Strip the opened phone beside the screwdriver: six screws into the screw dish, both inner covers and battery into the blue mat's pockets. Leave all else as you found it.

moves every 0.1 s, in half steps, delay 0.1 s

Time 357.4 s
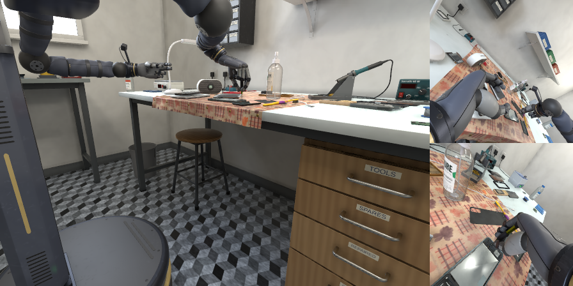C517 R524508473519598503592483465004t517537624i524557626m506554625r490543557l478541551e498463400 L441486519585500447447500415035t515478624i524428625m506428625r490460566l478461559e330483471

Rt499506498
Rt499505498i499496498
hold
Rt499507498m500497499
Rt500511497i498493498m500495498r500500499
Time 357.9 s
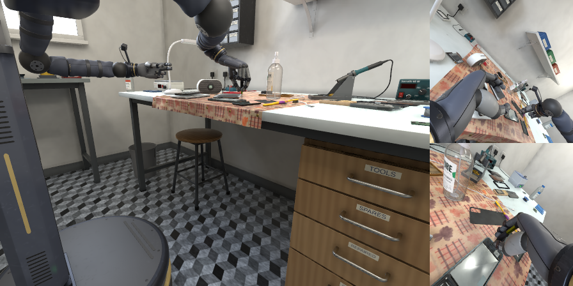C517 R525508473519598503592483465004t517536624i525557626m506554625r490542558l479541553e498463400 L441486519585500447447500415035t515478624i524428625m506428625r490460566l478461559e330483471

Rt500514495i498492497m499494497l500500499
Rr500501498l500501498
Rt500511497i498493498m500496498
Ri498494498
Rm500496498
Rt499509497m500497498
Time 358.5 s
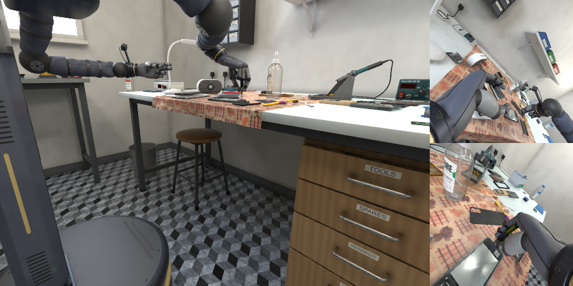C517 R525508473519598503592483465003t517537624i524557626m506553625r490543557l478542551e498463400 L441486519585500447447500415035t515478624i524428625m506428625r490460566l478461559e330483471

Rt499507498i499495499m500498499
R502516497t499504499i499497499m500499500r500500501l500499501
R500506500r500499502l500499502
R500502500t499503499r500499503l501499503
R500500500t499502499i499497499m500499499r500499503l501499503
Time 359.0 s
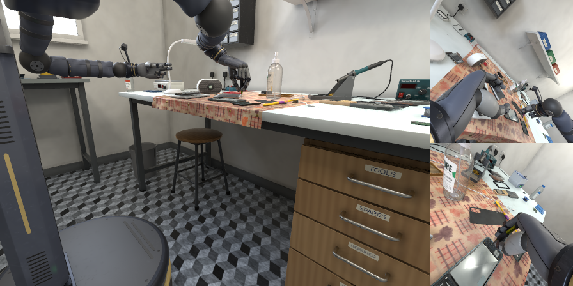C517 R524508473518598502592484465004t516537625i524557626m506554625r490543557l478541552e498462400 L442486520585500447447500415035t515478624i524428625m506428625r490460566l478461559e330483471

R500500500r500499503l501499503
R500500500500502500500r500499503
Rt499505499i499496499
Rt500506498m500498499r499500500
R500502500t500507498i499495498m500497499r499501498l500501499
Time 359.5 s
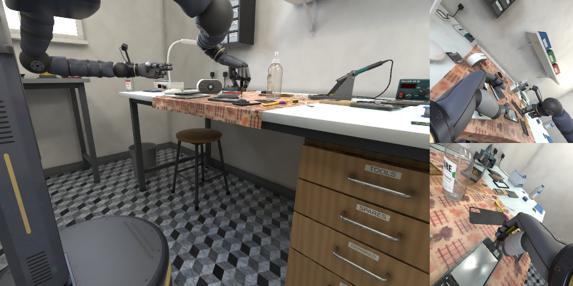C517 R524508473518598502592484464005t516536624i524557626m506554625r490541562l479540556e498462401 L442486520585500447447500415035t515478624i524428625m506428625r490460566l478461559e330483471

Rt500506498m500498499l500501498
Rt500505498
Ri499496499r500500499
Rt500506499m500497499
Rt500509497i498494498m500496498r500500498l500500499
Rt501510497r500501498l500501498
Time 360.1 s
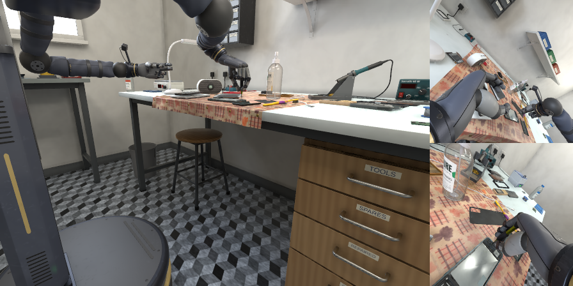C517 R524508473518598502592484464004t516536624i524557626m506554625r490541560l479541554e498462401 L442486520585500447447500415035t515478624i524428625m506428625r490460566l478461559e330483471

Rt500508497m500497498r500501498
Rt500507498i499495498r500501498
Rt500506498m500498499r500500499
Rt500507498m500497499
Rt500508498
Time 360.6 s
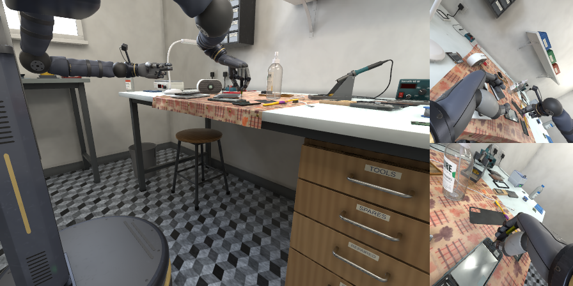C517 R524508473518598502592484464004t516536624i524557626m506554625r490542557l478542552e498462401 L442486520585500447447500415035t515478624i524428625m506428625r490460566l478461559e330483471

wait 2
R501502498
R503502499t501506498
Ri499496499m500498499r500500501l501499500
Rl501499501
Ri499495499
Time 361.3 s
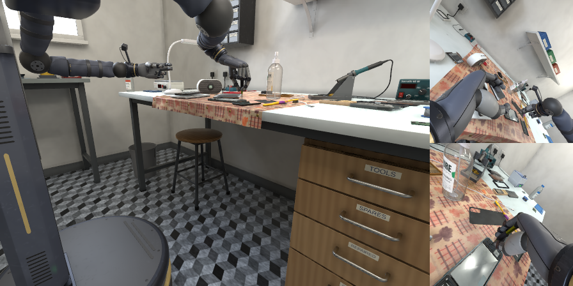C517 R525508473518598502592484464004t517536624i524557626m506554625r490542558l478541552e498462401 L442486520585500447447500415035t515478624i524428625m506428625r490460566l478461559e330483471

Rt500507498m500497498
hold
Rt500506498
Rt500505498i499496498m500498499
Rt500505499r500500501l500500501
hold
Rt500509497i498494498m499496498
Rt501511496i498493498r500500499l500500499
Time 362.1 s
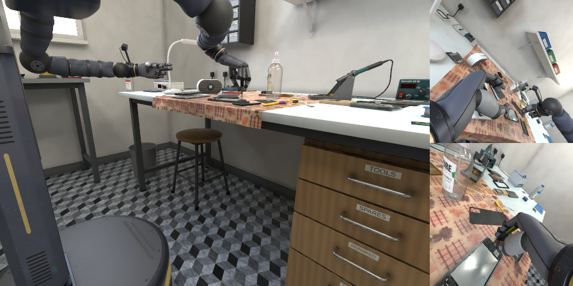C517 R525508473518598502592484464004t517536625i525557626m507554625r490542559l478541554e498462401 L442486520585500447447500415035t515478624i524428625m506428625r490460566l478461559e330483471

Rt501510497i498494498r500501498l500501498
R501500498r500501497
Ri498493498m500496498l500501498
Rt500508498i499494498m500497499
Rt500506498i499495498m500498499l501500500
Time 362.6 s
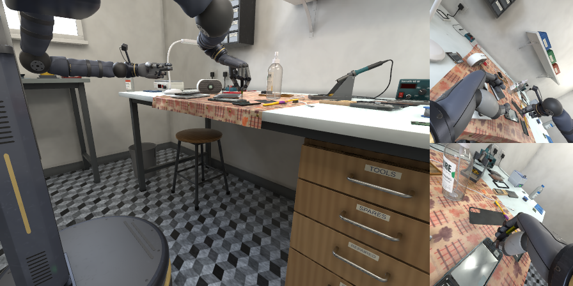C517 R525508473518598502592484464003t517537624i524557626m506553625r490543557l478542552e498462400 L442486520585500447447500415035t515478624i524428625m506428625r490460566l478461559e330483471

Rt500505498i499496498r500499501l501499501
Rt500504499i499496499r500499502l501499502
Rt500505499r500499503l500499502
Rt500507498i499495499
R501502498r499500500
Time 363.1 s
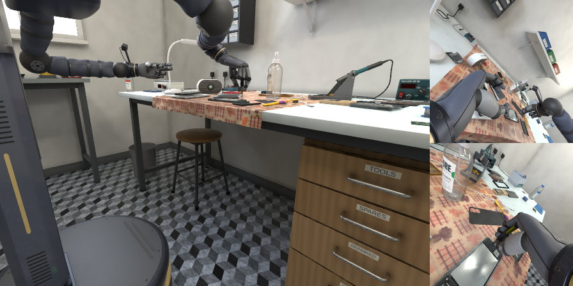C517 R525508473518598502592484464004t516536625i524557626m506554625r490542558l479541553e498462400 L442486520585500447447500415035t515478624i524428625m506428625r490460566l478461559e330483471

R501504498t500505498i499496498
Rm500499500
R500504500r500500501l501500501
Rt501507498i498495499m500498499
Rt501512497i498493498m500495498r501500500l501500500
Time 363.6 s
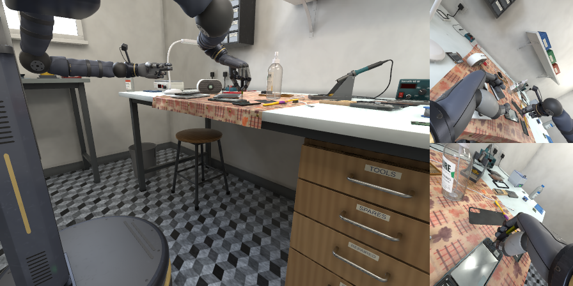C517 R525508473518598502592484464004t516536624i524557626m506554625r490542559l478541554e498462400 L442486520585500447447500415035t515478624i524428625m506428625r490460566l478461559e330483471

Rt501514496i498491497m500494497r500501498l500501498
Rt501512496i498492497m500495497
Rt500509497i498493498m500496498r500501497l500501498
Rt500507498i499495498m500498499
Rt500505498r500500499
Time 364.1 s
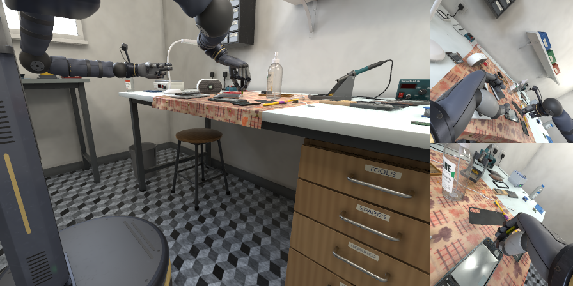C517 R525508473518598502592484464003t517537624i524557626m506553625r490543557l478542552e498462400 L442486520585500447447500415035t515478624i524428625m506428625r490460566l478461559e330483471

Rt500504499i499496499m500499500r500499502l501499501
Rt500504499r500499503l501499503
Rt500506498m500498499
Rt500505499
Rt500504499m500499499r500500501
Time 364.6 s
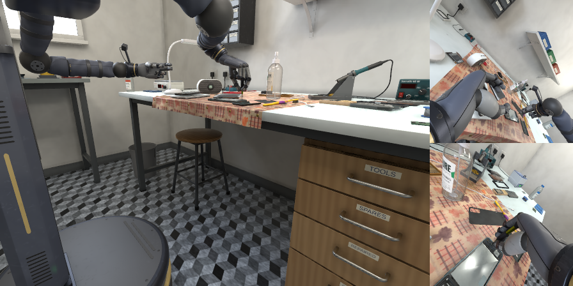C517 R525508473518598502592484464004t516536624i524557626m506554625r490542559l479541554e498462400 L442486520585500447447500415035t515478624i524428625m506428625r490460566l478461559e330483471

Rt500503499r500499502l500499501
R503502499i499497499l500499502
Rt499502499r500499502
Rt500503499l500500502
Rt500506498i499496498l500500501
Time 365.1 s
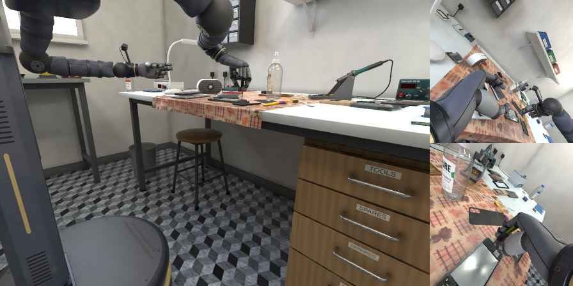C517 R525508473518598502592484464005t516536624i524557626m506554625r490541562l478540556e498462400 L442486520585500447447500415035t515478624i524428625m506428625r490460566l478461559e330483471

R500504500t500509498i499495498m500498499r500501499l500500499
R500506500t500510497i499494498m500497499r500500497l501501498
Rt501512496i499493497m500496498l501501498
Rr500500497l501501498
Rt501509497i498494498r500501497l500501498
Rl500500498
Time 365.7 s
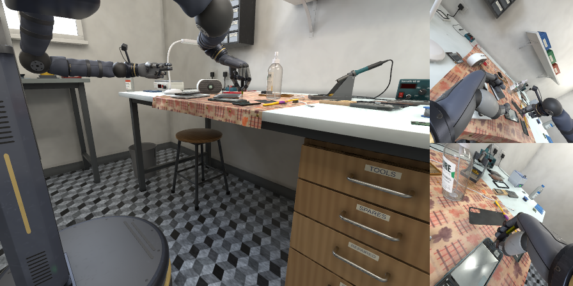C517 R525508473518598502592484464003t516537624i524557625m506553625r490541559l479541554e498462400 L442486520585500447447500415035t515478624i524428625m506428625r490460566l478461559e330483471

Rt501511496i498493498m500496498l500500498
Rr499501498l500501498
Rt500511497
Rt500510497r499501499
hold
Ri499494498m500497499
Rt500508497
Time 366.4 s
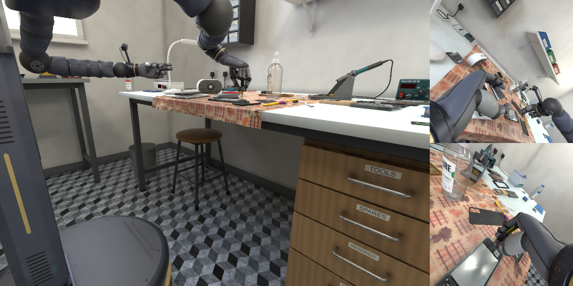C517 R525508473518598502592484464003t516537624i524557626m506553625r490543556l478542551e498462400 L442486520585500447447500415035t515478624i524428625m506428625r490460566l478461559e330483471

R501504498t500507498i499495498m500498499
Rr500500501l500499501
R501502498
Rt500508498
Rm500497499l501500500
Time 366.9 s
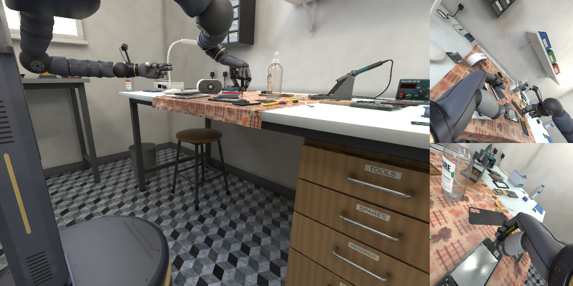C517 R525508472518598502592484464003t516537624i525557626m506553625r490543557l478541552e498462400 L442486520585500447447500415035t515478624i524428625m506428625r490460566l478461559e330483471

R500504500
R502506501
Rt500507498m500498499
Rt500506498i498496499r500500501l500500501
Rt500505498m500499499r500499502
Ri499496499r500499502l501499502
Rr500499502l501499502
Rt501509498i499494498m500497499r500500501
